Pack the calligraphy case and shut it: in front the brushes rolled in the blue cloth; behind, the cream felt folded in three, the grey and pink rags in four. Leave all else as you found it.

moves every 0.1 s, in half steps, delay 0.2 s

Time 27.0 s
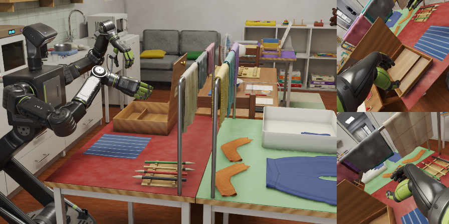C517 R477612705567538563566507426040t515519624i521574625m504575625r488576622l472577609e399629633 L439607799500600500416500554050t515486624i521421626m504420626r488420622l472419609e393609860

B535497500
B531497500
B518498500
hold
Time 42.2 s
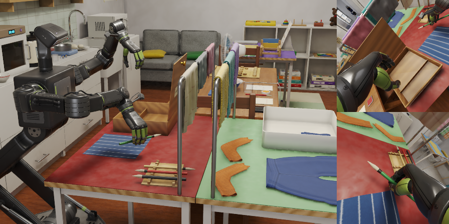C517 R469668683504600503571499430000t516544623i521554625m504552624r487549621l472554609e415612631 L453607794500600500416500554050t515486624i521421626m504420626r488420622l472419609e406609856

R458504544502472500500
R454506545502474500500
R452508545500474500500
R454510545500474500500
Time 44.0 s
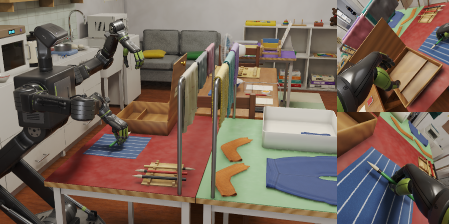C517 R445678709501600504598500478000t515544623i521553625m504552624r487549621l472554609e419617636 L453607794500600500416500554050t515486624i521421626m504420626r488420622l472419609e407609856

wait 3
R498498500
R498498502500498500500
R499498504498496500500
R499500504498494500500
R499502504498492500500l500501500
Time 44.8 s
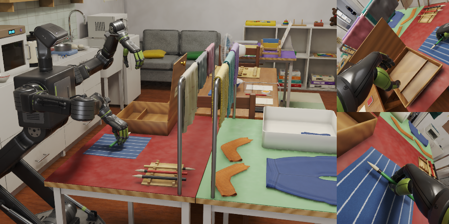C517 R445678709501600504598500479000t515544623i521553625m504552624r487549621l472554609e419617637 L453607794500600500416500554050t515486624i521421626m504420626r488420622l472419609e407609856

R498504502500490500500
R498506502500490500500
R498508502498492500500
R500508500498494500500
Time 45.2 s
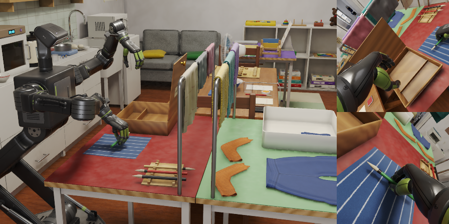C517 R445679710500600503599500485000t515544623i521553625m504552624r487549621l472555609e419617636 L453607794500600500416500554050t515486624i521421626m504420626r488420622l472419609e407609856

R498508500
R498508498
R498508500
R498498500i499494498l501499500
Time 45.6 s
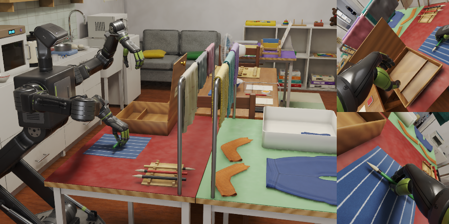C517 R445681710500600501599500489000t515544623i521553625m504552624r487549621l472555609e419618637 L453607794500600500416500554050t515486624i521421626m504420626r488420622l472419609e407609856

hold
hold
hold
hold
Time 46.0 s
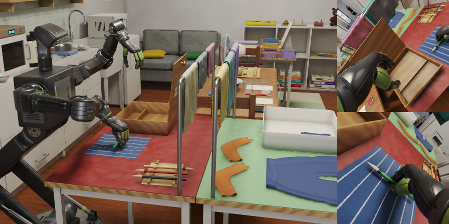C517 R445681710500600502599500489000t515544623i520554625m504552624r487549621l473555609e419618637 L453607794500600500416500554050t515486624i521421626m504420626r488420622l472419609e407609856

hold
R498496498t501509497
Rt501504498i500496498m500501500r500503500l500501500
R498496498t500496500i501501499m500504501r500507500l500502500
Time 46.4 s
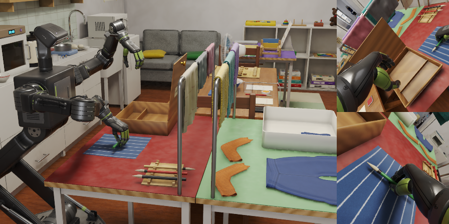C517 R445681710500600502599500489000t515544623i520554625m504552624r487549621l473554609e419618637 L453607794500600500416500554050t515486624i521421626m504420626r488420622l472419609e407609856

Rt500492501i501504500m500506501r500509500l500504500
Rt500492502l500505500
Ri500503501m500503501
Rt500495501i500503501m500503501r500503500l500505500
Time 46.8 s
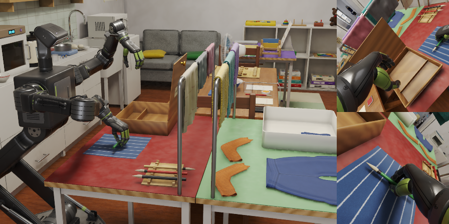C517 R445681710500600501599500489005t515538624i521557625m504557625r487558621l473558609e419617636 L453607794500600500416500554050t515486624i521421626m504420626r488420622l472419609e407609856

Rt500492500i500507500m500508500r500508500l500507500
Ri500507500m500507500l500507500
hold
hold
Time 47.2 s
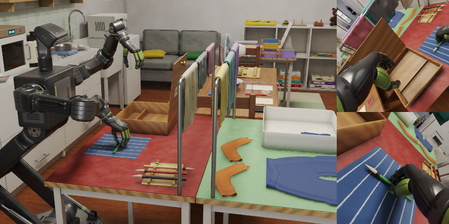C517 R445681710500600501599500489016t515531624i521562625m504563625r487563621l473565609e419617636 L453607794500600500416500554050t515486624i521421626m504420626r488420622l472419609e407609856

hold
hold
hold
R498478500
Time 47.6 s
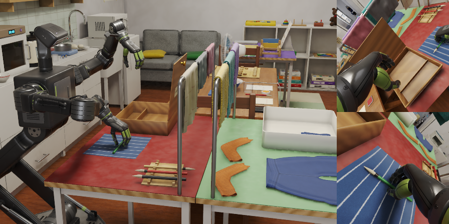C517 R445681710500600501599500489022t515528624i521566626m504565625r487566621l473568609e419617636 L453607794500600500416500554050t515486624i521421626m504420626r488420622l472419609e407609856

R498458498500502500500
R501452496500508498500
R503458492503518496500m500501500l500501500
R509468481503526496500
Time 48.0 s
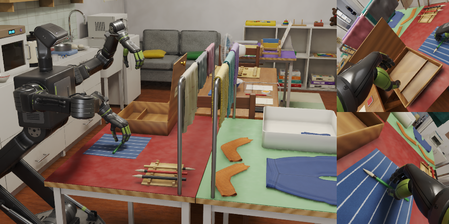C517 R445673710501600502599499484022t515528624i521566626m504565625r487566621l473568609e419613636 L453607794500600500416500554050t515486624i521421626m504420626r488420622l472419609e407609856

R519472469503532496500t500499500i500501500r500501500
R530476454505536497500
R537478445505536495500t500499500m500501500l500501500
R543480436503536494500
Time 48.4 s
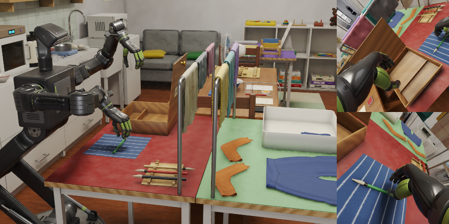C517 R451667703505600504592497461024t515527624i521566626m504566625r487567621l473569609e418611635 L453607794500600500416500554050t515486624i521421626m504420626r488420622l472419609e407609856

R548484431503536494500t500499500i500501500m500501500r500501500
R551486425503536496500
R551488423503536496500t500499500i500501500m500501500l500501500
R551490425503536494500
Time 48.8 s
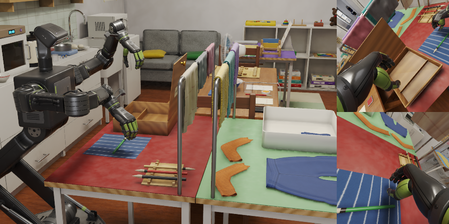C517 R462664687509599505578496437026t515527624i521567626m504567625r487568621l473569609e413610629 L453607794500600500416500554050t515486624i521421626m504420626r488420622l472419609e407609856

R550492427503534494500t500499500i500501500r500501500
R548494431503534494500
R543496436503536494500
R540500440503536494500
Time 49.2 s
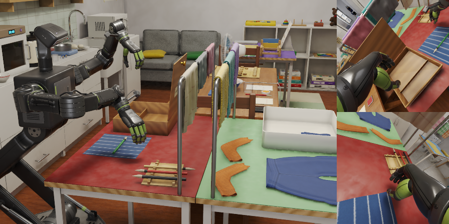C517 R474663672514599505558496419027t515526624i521568626m504568625r487569621l473570609e411611626 L453607794500600500416500554050t515486624i521421626m504420626r488420622l472419609e406609856

R538502441503534494500
R538504441503536494500
R538504441503536494500
R538506443503536494500
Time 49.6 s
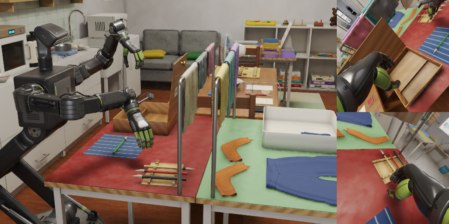C517 R482664661517598503537496407028t515526624i521568626m504568625r487569621l473570609e412612626 L453607794500600500416500554050t515486624i521421626m504420626r488420622l472419609e406609856

R540508442503536494500
R540510442503536494500
R538512443503534494500
R532512451503530494500
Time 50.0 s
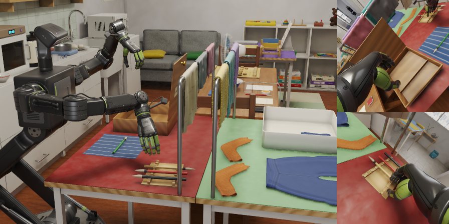C517 R491666648521598501511498401028t515526624i521568626m504568625r487569621l473570609e415615630 L453607794500600500416500554050t515486624i521421626m504420626r488420622l472419609e406609856

R527510458501526496500
R519508471501518496500
R511506480501512496500
R504502488
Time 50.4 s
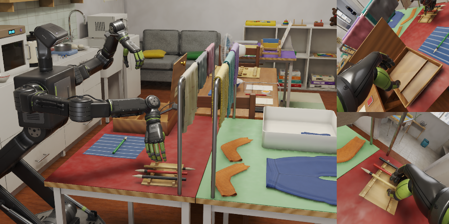C517 R498669639524597498490500400028t515526624i521568626m504568625r487569621l473570609e418617635 L453607794500600500416500554050t515486624i521421626m504420626r488420622l472419609e406609856

R499498496500502500500
hold
hold
R500502498
R502508498t501501500i500498500m500499500r500499500
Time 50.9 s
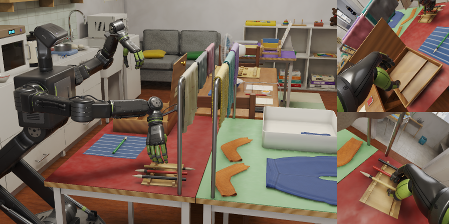C517 R498669638524597498488500401028t515526624i521568626m504568625r487569621l473570609e419617636 L453607794500600500416500554050t515486624i521421626m504420626r488420622l472419609e406609856

R503514496500498502500i500499500
R503518496i500499500r500498500l500499500
R503522496t500505499i500497499m500498499
R503522496500498502500t500499500i500499500m500499500r500498500l500498500
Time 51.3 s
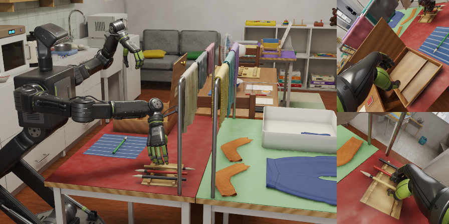C517 R499672638523597498489500401026t515527624i521567626m504567625r487568621l473570609e419619637 L453607794500600500416500554050t515486624i521421626m504420626r488420622l472419609e406609856

R503520496t500503499i500497499
R503516496t500498500i500501500m500501500
R501512496500500502500t500503500i500498500m500499500
R500506498t500508498i499496499m500498499
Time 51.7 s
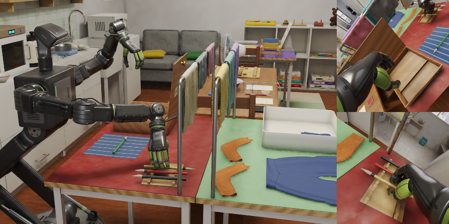C517 R500677637522598498490500400022t515528624i521565625m504566625r487566621l473568609e420621638 L453607794500600500416500554050t515486624i521421626m504420626r488420622l472419609e406609856

R498502498t501513497i499493498m500497499
Rt500497501i500502500m500500501
Rm500501501
R498498500
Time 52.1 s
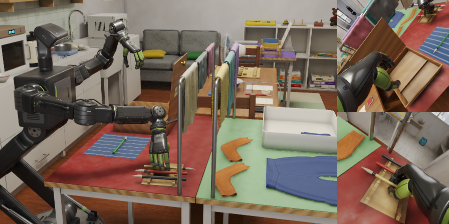C517 R501678637521598497490499400010t516537622i520560624m504564624r487566621l473568609e420622639 L453607794500600500416500554050t515486624i521421626m504420626r488420622l472419609e406609856

hold
hold
Rt500505500i500493500m500495500r500495500l500495500
Ri500492501
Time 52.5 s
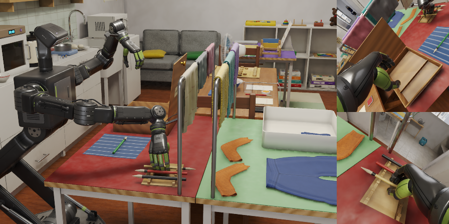C517 R501678637521598497490499400022t515528624i521565625m504565625r487566621l473568609e420622639 L453607794500600500416500554050t515486624i521421626m504420626r488420622l472419609e406609856

Rt500505500i500496500m500495500r500495500l500495500
Rt500504500i500497500m500495500r500495500l500495500
Rt500502500m500499500
Rt500503499i500496499m500499499
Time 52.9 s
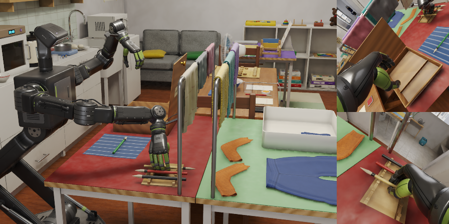C517 R501678637521598497490499400010t515534624i521559625m504559626r487560622l473562609e420622639 L453607794500600500416500554050t515486624i521421626m504420626r488420622l472419609e406609856

Rt501509497i500492498m500498499r500495500l500496500
Rt501514495i499491497m500496498r500494500l500494500
hold
Ri499491497
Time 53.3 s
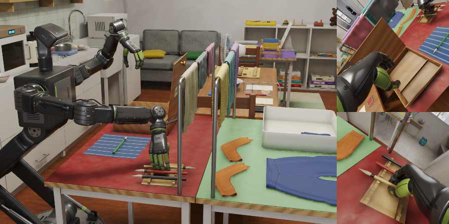C517 R501678637521598497490499400005t516537623i521556625m504557624r487555622l473557610e420622639 L453607794500600500416500554050t515486624i521421626m504420626r488420622l472419609e406609856

Rr500499500
Rr501498499
hold
hold
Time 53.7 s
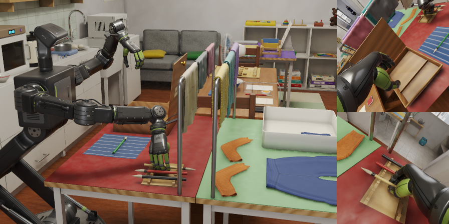C517 R501678637521598497490499400004t516537623i521557626m504556624r487553622l473555610e420622639 L453607794500600500416500554050t515486624i521421626m504420626r488420622l472419609e406609856

R496482499t500510497m500499500l499499500
R496466499502498500500
R490458500502494500500
R483458503500490502500t500509497i500492497r500499500
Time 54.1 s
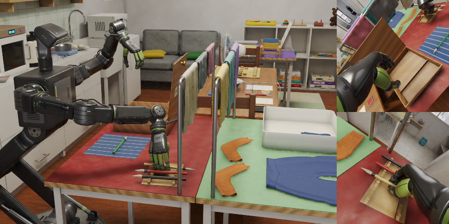C517 R500675637521598498491500400004t516537624i521556626m504556624r488552622l472554610e420620638 L453607794500600500416500554050t515486624i521421626m504420626r488420622l472419609e406609856

R468460513500480502500t500508497i500493497m501500500r499500500
R451468525501470504500t500507498l501500499
R444480532501466504500
R448488536501466504500t500509497i499493498r501498499
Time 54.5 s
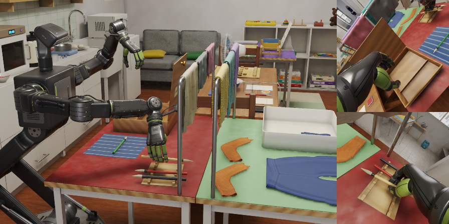C517 R495668639520598500502500400005t516536624i521556625m504556624r487552622l472554610e415615630 L453607794500600500416500554050t515486624i521421626m504420626r488420622l472419609e406609856

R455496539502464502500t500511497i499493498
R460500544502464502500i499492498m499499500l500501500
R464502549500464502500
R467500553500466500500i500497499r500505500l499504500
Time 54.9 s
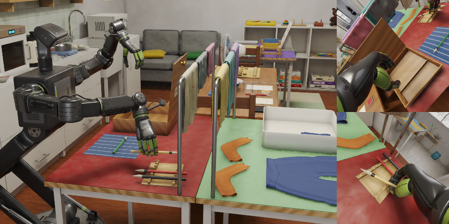C517 R485666648517598505529500404004t516537624i521556626m505556624r488551621l473555609e408614622 L453607794500600500416500554050t515486624i521421626m504420626r488420622l472419609e406609856

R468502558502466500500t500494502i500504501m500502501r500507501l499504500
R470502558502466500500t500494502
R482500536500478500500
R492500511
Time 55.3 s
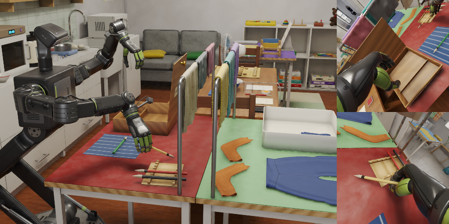C517 R478666660515598509552500415000t515540623i521555625m504556625r488556621l472559609e406614620 L453607794500600500416500554050t515486624i521421626m504420626r488420622l472419609e406609856

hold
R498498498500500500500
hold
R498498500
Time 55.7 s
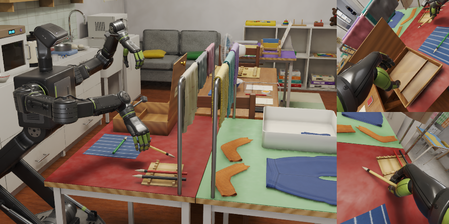C517 R476667663514599510558500418005t515537624i521556626m504557625r488557622l472559609e406614620 L453607794500600500416500554050t515486624i521421626m504420626r488420622l472419609e406609856

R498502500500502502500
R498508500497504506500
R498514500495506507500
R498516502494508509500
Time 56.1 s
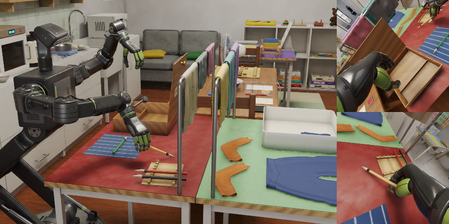C517 R476668663513599509557500418005t515537624i521556626m504557625r488557622l472559609e407614621 L453607794500600500416500554050t515486624i521421626m504420626r488420622l472419609e406609856

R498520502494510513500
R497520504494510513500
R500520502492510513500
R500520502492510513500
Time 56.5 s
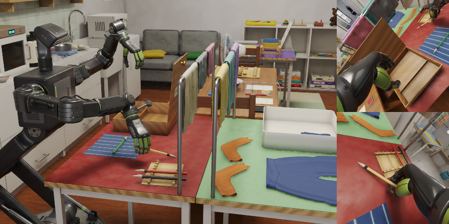C517 R476672664504600503551501414005t515537624i521556626m504557625r488557622l472559609e411615626 L453607794500600500416500554050t515486624i521421626m504420626r488420622l472419609e406609856

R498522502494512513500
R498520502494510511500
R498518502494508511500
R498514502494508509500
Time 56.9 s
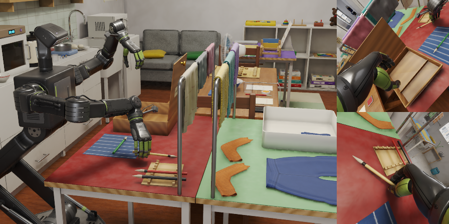C517 R476677664495600498544501410005t515537624i521556626m504557625r488557622l472559609e416617632 L453607794500600500416500554050t515486624i521421626m504420626r488420622l472419609e406609856

R498510502497506506500
R498506500497504504500
hold
hold
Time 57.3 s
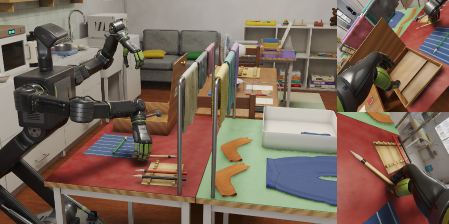C517 R476680665489599495539500408005t515537624i521556626m504557625r488557622l472559609e418618635 L453607794500600500416500554050t515486624i521421626m504420626r488420622l472419609e406609856

Rt500501500i500499500m500499500r500499500l500499500
Rt500505500i500494500m500495500r500495500l500495500
hold
Rt501500500i500498499m500495500r500495500l500495500
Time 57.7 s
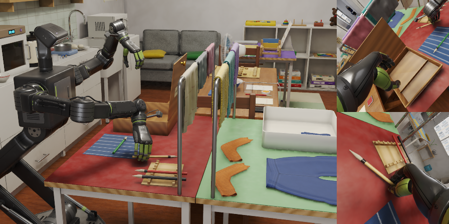C517 R476680665489599495539500408002t515538625i521555627m504554625r488555622l472556609e418618636 L453607794500600500416500554050t515486624i521421626m504420626r488420622l472419609e406609856

Rt501505498i500495498m500500499r500494500l500494500
Rt501512496i500493497m500500499
Rt501516494i500492497m500499498
Ri499492497
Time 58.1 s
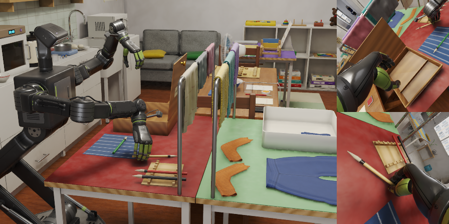C517 R476680665489599495539500408000t515539624i521553626m504552624r488550622l472551609e418618636 L453607794500600500416500554050t515486624i521421626m504420626r488420622l472419609e406609856

Ri499492497l501499500
Rt501510496r500498499
hold
Rr500497498
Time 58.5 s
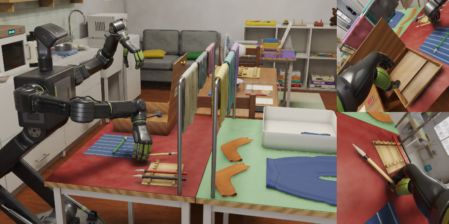C517 R476680665489599495539500408000t515542623i521552625m504551623r487548622l472550609e418618636 L453607794500600500416500554050t515486624i521421626m504420626r488420622l472419609e406609856

R496496499500498498500t500510496
R492492501503496494500
R489486502506492491500r501499500
R485484504506490489500
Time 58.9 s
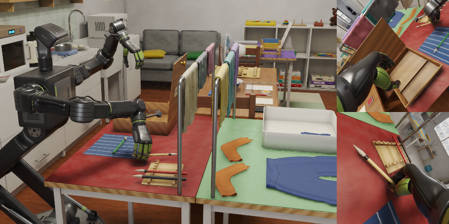C517 R475679665491599496541500409000t515542623i521552625m504551623r487547621l473550609e418618634 L453607794500600500416500554050t515486624i521421626m504420626r488420622l472419609e406609856

R481484505506486487500
R480488509506484487500l500499499
R480490511506482491500
R480494513503478496500
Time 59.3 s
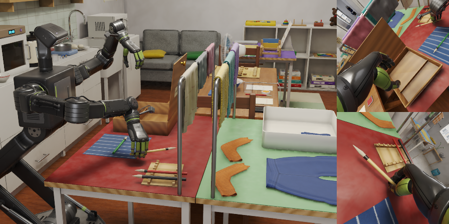C517 R472676667501600500551500414000t515542623i521552625m504551623r488547622l472549609e413617628 L453607794500600500416500554050t515486624i521421626m504420626r488420622l472419609e406609856

R479496515502478500500
R479496519502478500500
R478494521500476500500l501499500
R478496521500476500500
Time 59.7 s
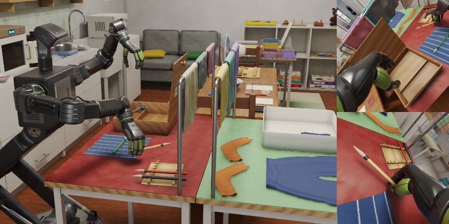C517 R468676670502600502563500423000t515542623i521552625m504551623r488547621l472549609e410616625 L453607794500600500416500554050t515486624i521421626m504420626r488420622l472419609e406609856

R480496521502478500500
R480496523502476500500
R478496525502476498500
R476498524502478498500
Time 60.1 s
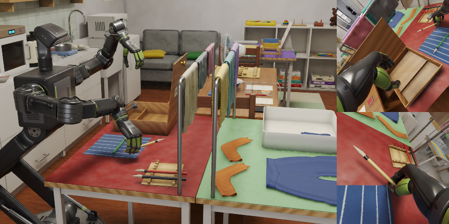C517 R463675676501600502578500437000t515542623i521552625m504551623r488547621l473549609e409615623 L453607794500600500416500554050t515486624i521421626m504420626r488420622l472419609e406609856

R478498525500478500500
R478498525500476500500
R478500523500476500500
R476500521500476500500
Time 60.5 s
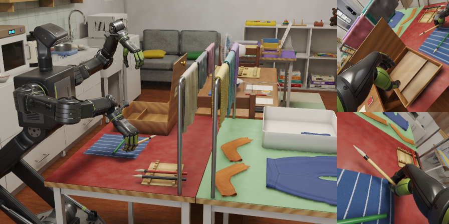C517 R459675682501600503587500452000t515542623i521552625m504551623r488547621l473549609e408615622 L453607794500600500416500554050t515486624i521421626m504420626r488420622l472419609e406609856

R476500521500476500500
R476502521500476500500
R478504521500478500500
R478506521498478502500t500510497
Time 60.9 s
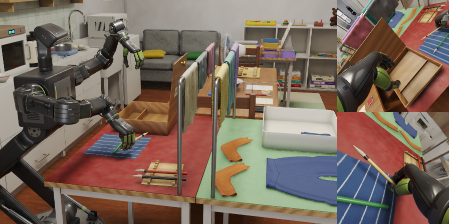C517 R454676687501600502595500468000t515542623i521552625m504551623r488547621l473549609e407615621 L453607794500600500416500554050t515486624i521421626m504420626r488420622l472419609e406609856

R476506521498476502500
R476506521500476500500
R477506519500478500500
R481506517500482500500
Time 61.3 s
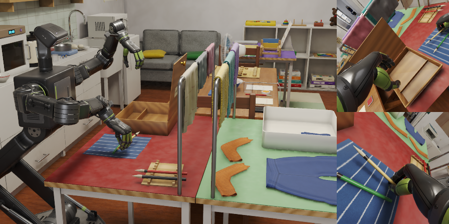C517 R450677691500600501599500483000t515542624i521552625m504551623r488547621l473549609e407615621 L453607794500600500416500554050t515486624i521421626m504420626r488420622l472419609e406609856

R486504514500486500500
R489502508500490500500
R493500505500494500500l501498499
hold
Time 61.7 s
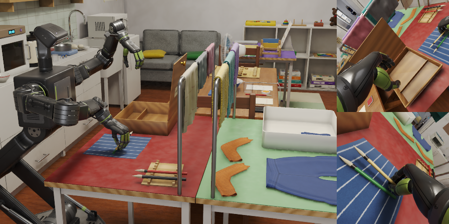C517 R447679694500600500600500494000t515542624i521552625m504551623r488547621l473549609e407616621 L453607794500600500416500554050t515486624i521421626m504420626r488420622l472419609e406609856

hold
R498500498l501499500
R498502500496502501500
R500502500492502501500
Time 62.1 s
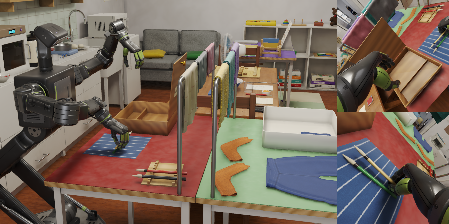C517 R446679694500600500600500495000t515542624i521552625m504551623r488547621l473548609e407616621 L453607794500600500416500554050t515486624i521421626m504420626r488420622l472419609e406609856

R502502502490502500500
R500504502490504500500r500499499
R500506502490504500500
R500504502492502501500
